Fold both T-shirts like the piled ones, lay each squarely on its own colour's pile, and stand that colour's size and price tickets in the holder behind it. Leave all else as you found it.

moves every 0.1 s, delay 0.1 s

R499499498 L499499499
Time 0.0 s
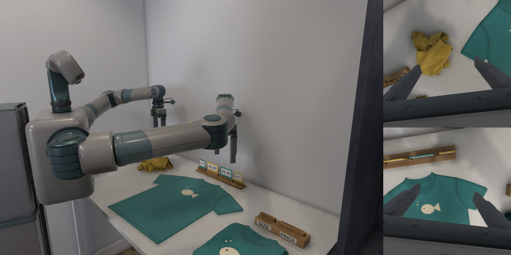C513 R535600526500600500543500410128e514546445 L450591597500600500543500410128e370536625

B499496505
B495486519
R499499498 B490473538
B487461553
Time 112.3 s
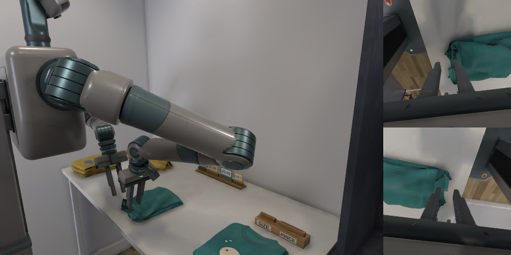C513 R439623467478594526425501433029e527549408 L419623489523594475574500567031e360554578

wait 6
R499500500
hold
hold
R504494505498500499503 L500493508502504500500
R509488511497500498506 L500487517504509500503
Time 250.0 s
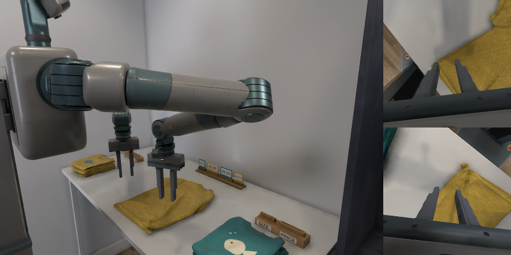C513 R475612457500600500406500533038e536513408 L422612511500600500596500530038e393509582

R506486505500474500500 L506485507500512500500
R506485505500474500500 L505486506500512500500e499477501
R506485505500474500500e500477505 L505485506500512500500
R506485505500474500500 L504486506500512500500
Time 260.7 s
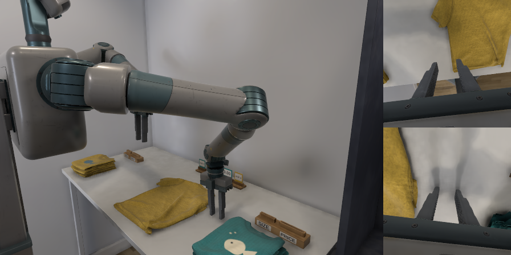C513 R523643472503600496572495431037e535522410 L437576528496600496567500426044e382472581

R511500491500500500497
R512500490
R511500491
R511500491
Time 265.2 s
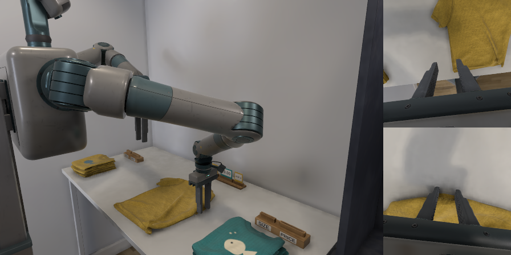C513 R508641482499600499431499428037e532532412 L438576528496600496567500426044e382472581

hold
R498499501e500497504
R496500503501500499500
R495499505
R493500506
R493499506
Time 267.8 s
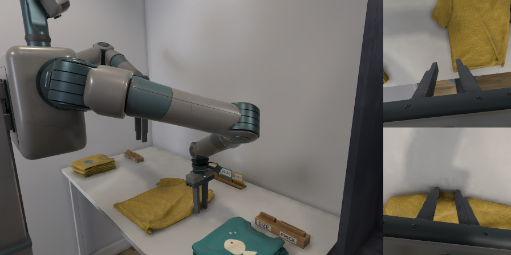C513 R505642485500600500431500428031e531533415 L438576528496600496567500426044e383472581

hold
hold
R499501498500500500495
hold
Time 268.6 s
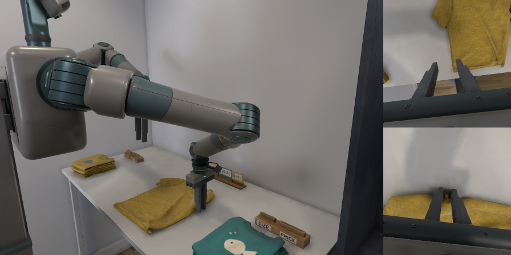C513 R505642485500600501431501428015e531533415 L438576528496600496567500426044e383472581

R499502498499500500494
hold
R499502498499500500497
hold
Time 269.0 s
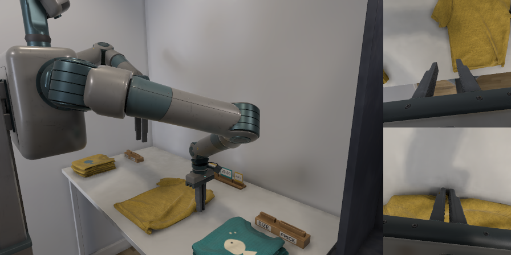C513 R505642485500600500431500428004e531533415 L438576528496600496567500426044e383472581

hold
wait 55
R501497498
R503495496500501500500
R507495493
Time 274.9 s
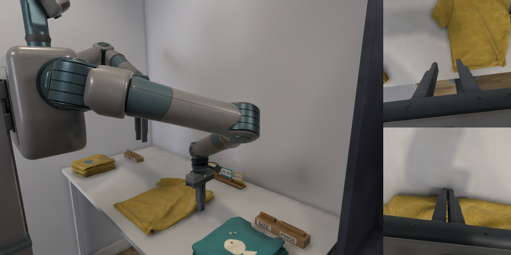C513 R506642485500600500431500428004e531533415 L438576528496600496567500426044e383472581

R510495491
R512496490
R513497490
R514497490
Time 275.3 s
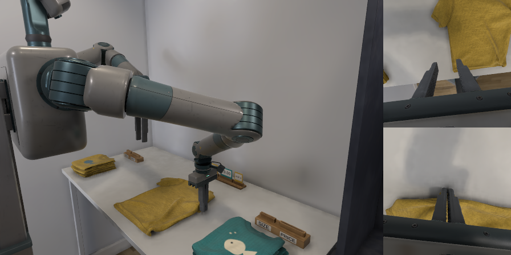C513 R510641482500600500430500428004e532531412 L438576528496600496567500426044e383472581

R514498490
R513498491
R511499492
R507499494
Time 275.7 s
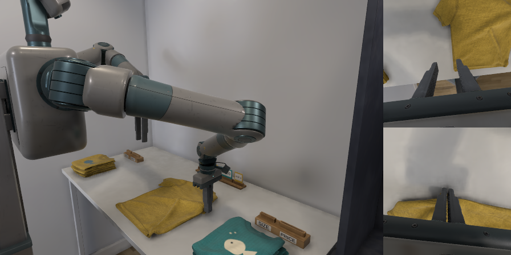C513 R514641480500600500430500428004e533530408 L438576528496600496567500426044e382472581

hold
hold
hold
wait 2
L504506504500498500500
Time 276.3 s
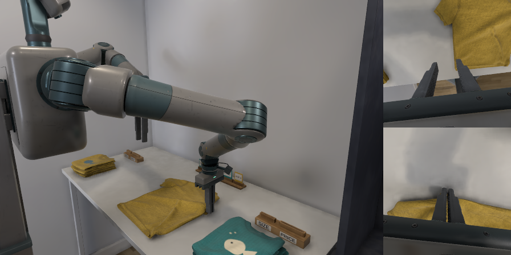C513 R515641479500600500430500428004e533530407 L438576528496600496567500426044e383472581

L509513508501496499500
L516522515501493499500
L522530521502491498500
L528537526502489498500
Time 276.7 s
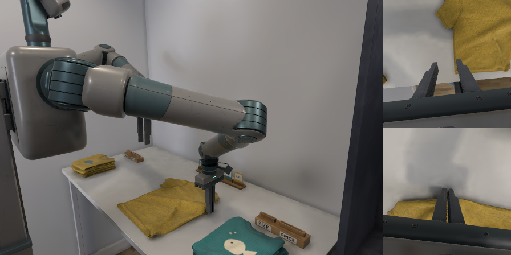C513 R515641479500600500430500428004e533530407 L442582532497600497571500430044e384476581

L532543530502487498500e518530500
L535548532502486498500e520533499
L536551533503484497500e522535497
L531556528503482498500e523540496
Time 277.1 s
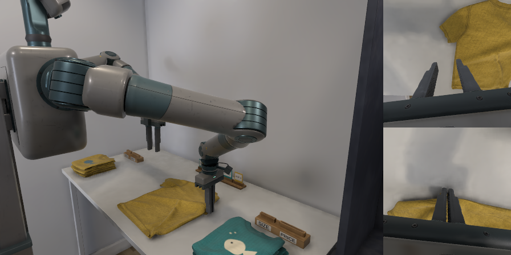C513 R515641479500600500430500428004e533530407 L452596542498600498581500441044e390486582

L525559521502481498500e522543495
L519558515501481499500
L515554511501482499500
Re500500502 L512545508501485499500e511541496
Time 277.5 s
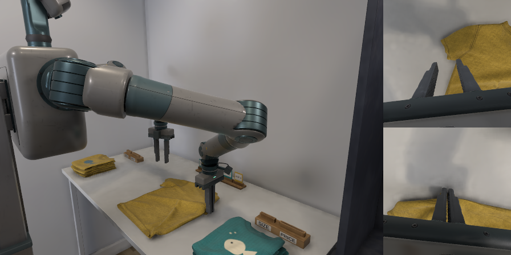C513 R515641479500600500430500428004e533530407 L459615549499600499591500459044e397499580

L508535505501488499500e504539498
L505522503e499529500
L502511502500496499500
L501504501500498499500
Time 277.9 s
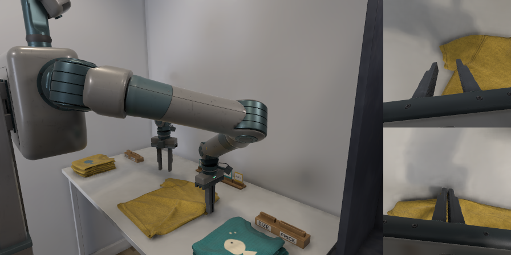C513 R515641479500600500430500428004e533530407 L462624550500600500595500468044e398508580

hold
L499499499
hold
hold
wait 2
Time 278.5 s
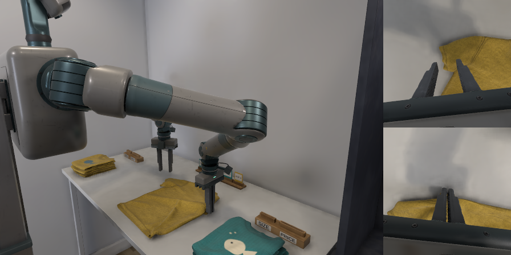C513 R515641479500600500430500428004e533530407 L462624550500600500595500469044e397509580

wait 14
L500503499
L500508499
L501515499
L501520499
R500500500 L502524498
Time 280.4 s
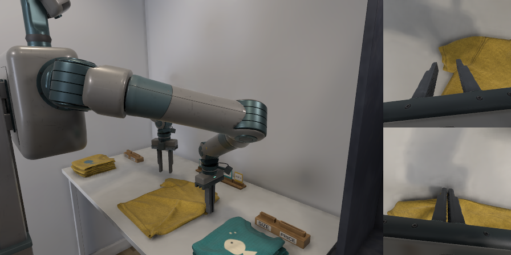C513 R515641479500600500430500428004e533530407 L462627550500600500595500469044e398512579

L502526498
R499501499499499501500 L502526498
L502525499
R499500499 L502521499
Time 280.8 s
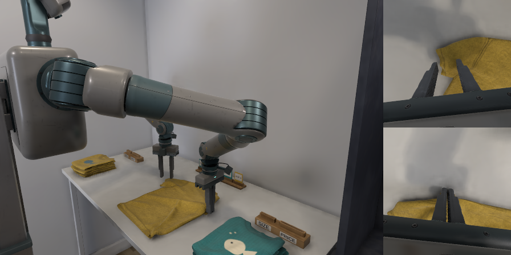C513 R515641479500600500430500428004e533530408 L463635550500600499595500469044e400518577

R499500500500500500500 L501517499
L500510499
hold
hold
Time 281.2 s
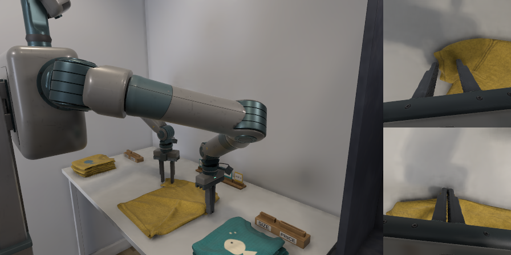C513 R515641479499600500431499428004e533530408 L464641550500600500595500469044e401521576

L499500499501500500500
hold
hold
L499499500
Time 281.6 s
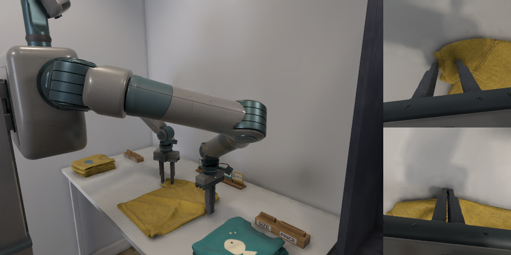C513 R515641479499600500430499428004e533530408 L464641550500600500595500469044e402521576

hold
hold
hold
L499498500
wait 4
L499500500
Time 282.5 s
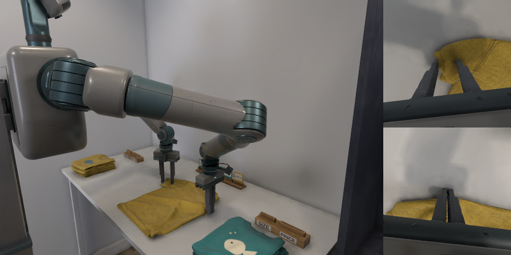C513 R515641479499600500430499428004e533530408 L464641550500600500595500469044e402521576

L499502500
L499503500
L499504499
L499503500
L499503500
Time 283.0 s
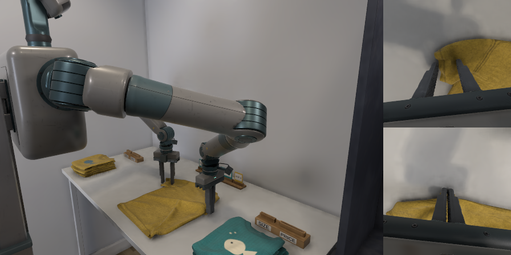C513 R515641479499600500430499428004e533530408 L464642550500600500595500469044e402522576

L499503500
hold
hold
L498503500500500500490
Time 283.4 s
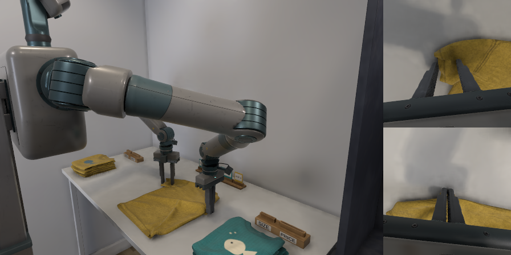C513 R515641479500600500430499428004e533530408 L464642550500600500595500469044e402522576

L498502500500500500490
L498502500500500500503
hold
L498502500500500501491
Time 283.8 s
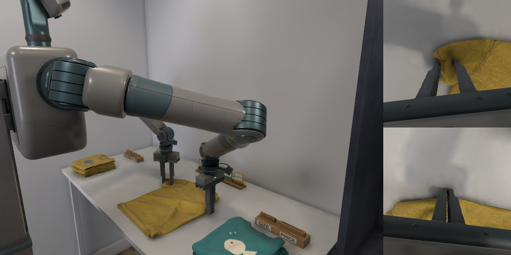C513 R515641479499600500430499428004e533530408 L464642550501600500595499469037e401522576

L498502500501500501490
R500499499
L497502500501500501504
L497502500500500500496
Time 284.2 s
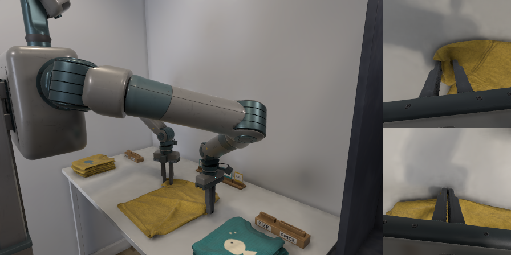C513 R515641479499600500430499428004e533530408 L464642550501600500595499469028e402522576

hold
R499499500
hold
L498503500501500501492
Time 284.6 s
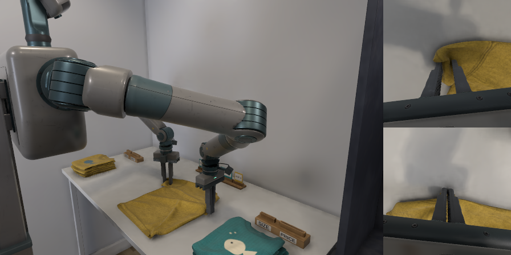C513 R515641479499600500430499428004e533530408 L464642550501600500595499469024e401522576

hold
L497502500501500501494
hold
L497502501500500501496
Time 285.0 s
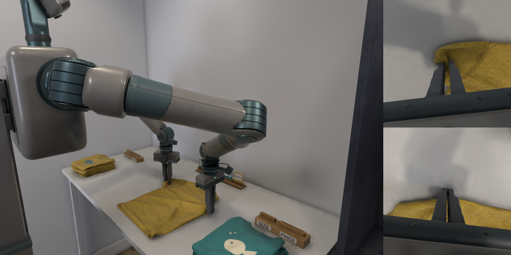C513 R515641479499600500430499428004e533530408 L464642550501600500595499469011e402522576

L497503501
hold
L497502501
hold
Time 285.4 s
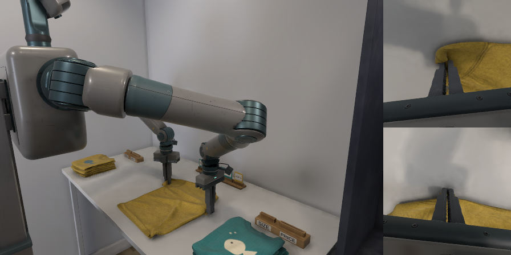C513 R515641479499600500430499428004e533530408 L464642550501600500595499469006e401522576

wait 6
L497503500
hold
hold
L497502500
hold
hold
hold
L498503501
hold
hold
L497502500
hold
hold
hold
L497503501
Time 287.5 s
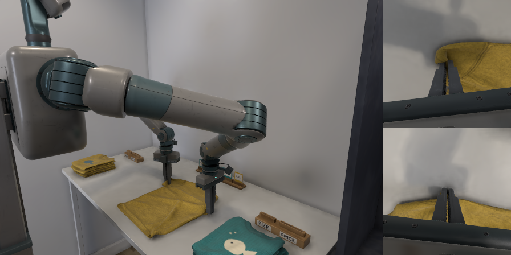C513 R515641479499600500430499428004e533530408 L464642550501600500595499469006e401522576

hold
hold
L497502500
hold
hold
L498503500
hold
hold
L497502501
hold
hold
L497503500
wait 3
L498502500
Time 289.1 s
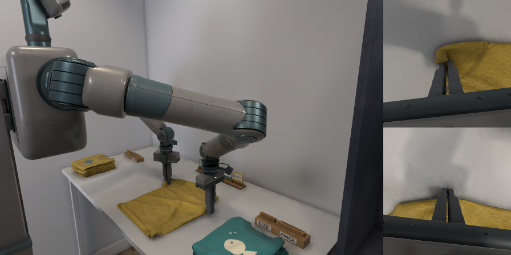C513 R515641479499600500430499428004e533530408 L464642550501600500595499469006e401523576

hold
hold
L497503501
hold
hold
L497502500
hold
hold
L498503500
hold
hold
hold
L497502501
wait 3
L498503500
R499501500
R499502500
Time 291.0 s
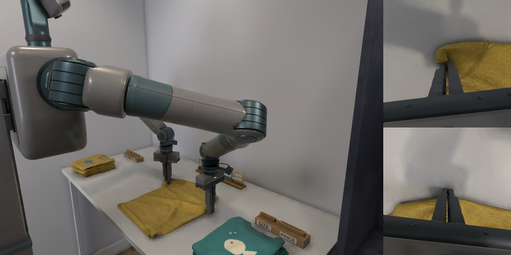C513 R515641479499600500430499428004e533530408 L464642550501600500595499469006e401523576

R499503500
R499503500
R499503500
R499503500
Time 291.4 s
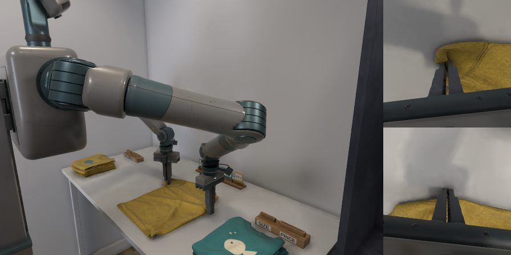C513 R515642479499600500431499428004e533531408 L464642550500600500595500469006e402523576

hold
hold
R499502499
R499502499500500500512
hold
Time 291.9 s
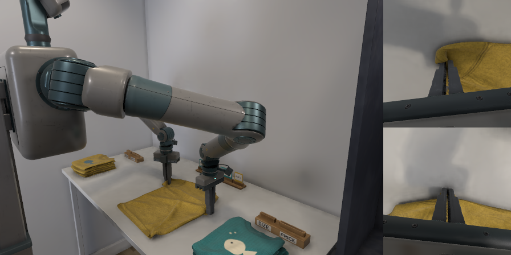C513 R515642479499600500431500428015e533531408 L464642550501600500595499469006e402523576

R500501499
R500499499
R499498499
R499500499
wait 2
R499501500
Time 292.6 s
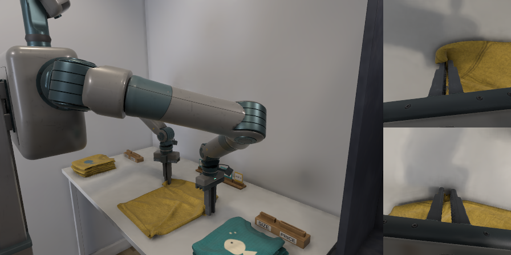C513 R515642479499600500431500428016e533531408 L464642550501600500595500469006e402523576

R499502500
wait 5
L497498501
L494496503
R499502499 L492495506
L490495508
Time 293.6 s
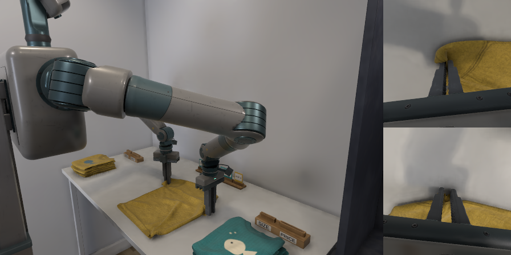C513 R515642479499600500431500428016e533531408 L463642550500600500595500469006e401522577

L489496510
L487497511
L487498512
L487499512
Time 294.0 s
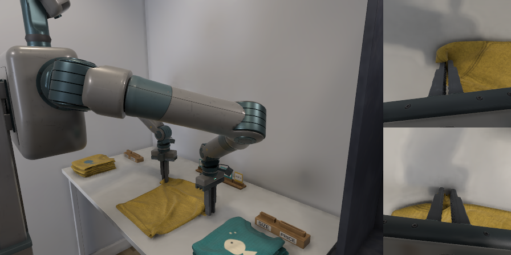C513 R515642479499600500431500428016e533531408 L459641554500600500595500469006e397521579

L489499511
L490500509
L493499506
hold
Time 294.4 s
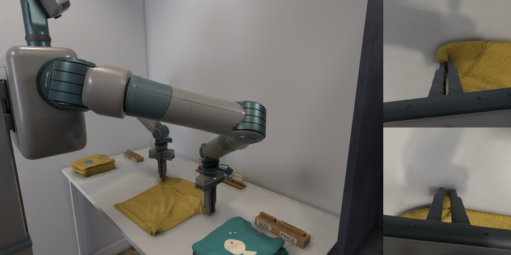C513 R515642479499600500431500428016e533531408 L456641557500600500595500469006e393520580

L498499501
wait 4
L499500499
hold
hold
hold
R499502499499500500492
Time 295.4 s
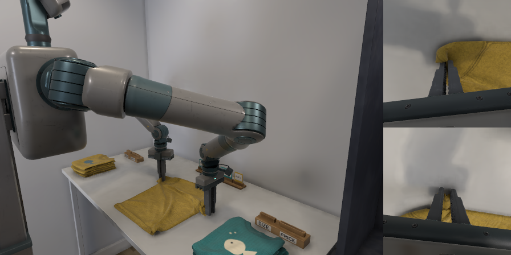C513 R515642479499600500431500428016e533531408 L456641557500600500595500469006e393520581

hold
hold
R499502499500500500503
R499502499500500500495
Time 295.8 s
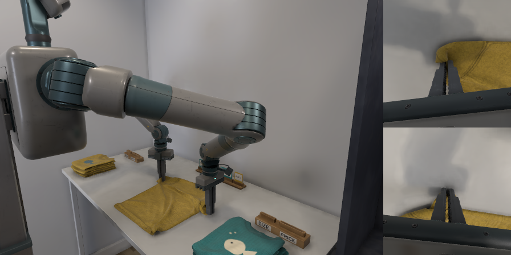C513 R515642479499600500431499428008e533531408 L456641557500600500595500469006e393520581

hold
L500499500
hold
hold
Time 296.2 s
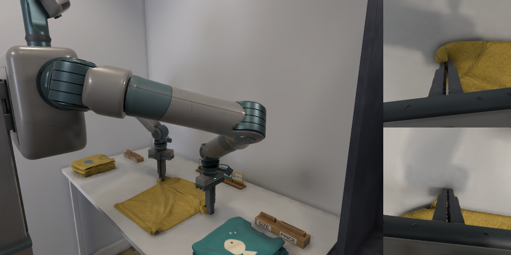C513 R515642479499600500431499428003e533531408 L456641557500600500595500469006e393520581

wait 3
R500500498
R502497498500500499500
R503494497
R505491497500501499500
R507492497500504499500
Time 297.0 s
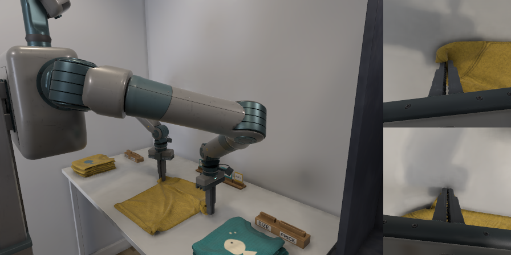C513 R516642478500600500430500428003e533530407 L456641557500600500595500469006e393520581

R509494498500508500500
R511496498500510500500
R513498498500512500500
R513498498500512500500
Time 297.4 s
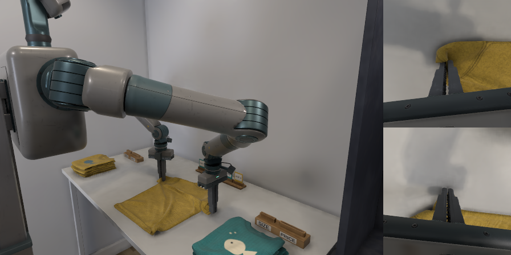C513 R519640478500600500425500434003e534530406 L456641557500600500595500469006e393520581

R512499497500512500500
R511498498500510500500
R510498498500509499500
R507498499500506499500
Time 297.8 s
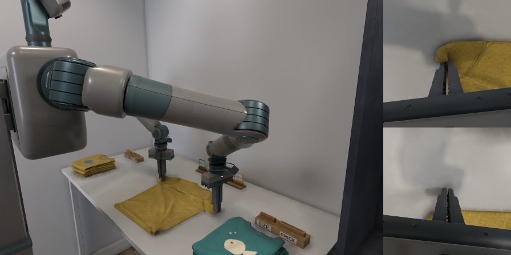C513 R523640477500600500418500443003e534530404 L456641557500600500595500469006e393520581

hold
hold
hold
hold
hold
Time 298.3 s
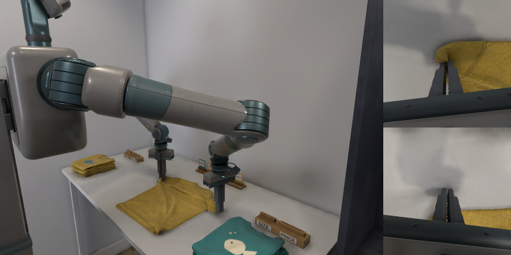C513 R524640477501600500415500447003e534530404 L456641557500600500595500469006e393520581

R500496501
R501492503
R502488505
R502485506
R502484507
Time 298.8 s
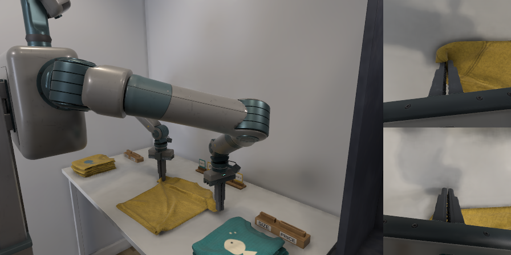C513 R525636479501600500415500447003e534528405 L456641557500600500595500469006e393520581

R502483508500501501500
R503482508
R504481509
R503480509
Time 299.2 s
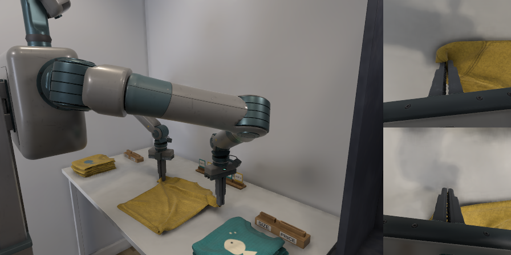C513 R526632481500600500415500447003e535526406 L456641557500600500595500469006e393520581

R503482509
R501488506
R499497502
R497506496
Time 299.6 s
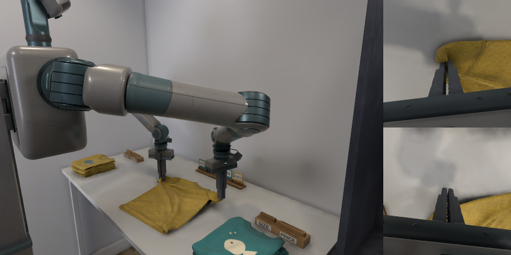C513 R527628484500600500415499447003e535524407 L456641557500600500595500469006e393520581

R496512493e499505500
R495516490
R494517490
R493517490
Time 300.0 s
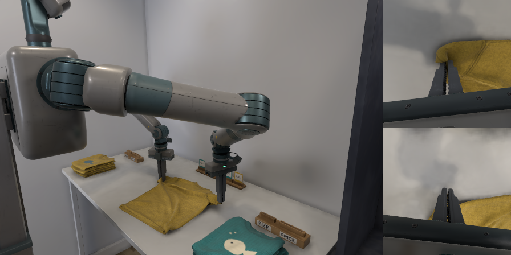C513 R526632481500600500415499448003e535526406 L456641557500600500595500469006e393520581

R493515490
R492514490
R492513491
R493512491
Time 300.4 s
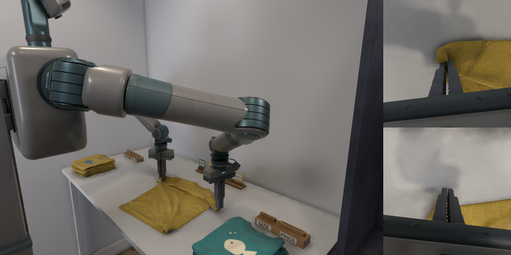C513 R524637478500600500415500447003e534528404 L456641557500600500595500469006e393520581

R494511492
hold
R497503497
hold
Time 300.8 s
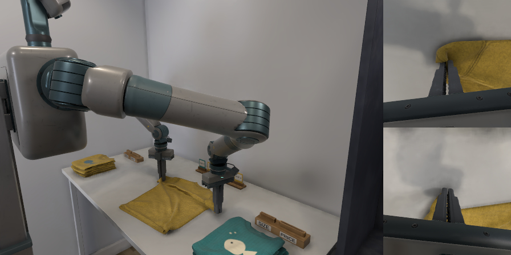C513 R522640476500600500415500448003e534530403 L456641557500600500595500469006e393520581

hold
hold
R500497499501499500522
R501495499501499499523
R501492499
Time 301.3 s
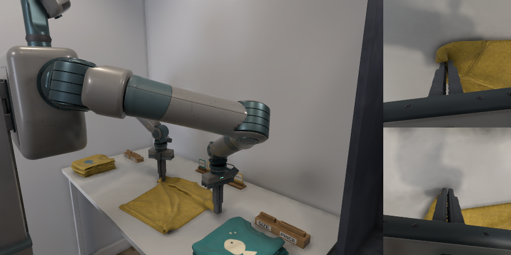C513 R522640476500600500415500447024e534530403 L456641557500600500595500469006e393520581

R501490499
R501488498500500500500
R501487498500500500503
R501487497
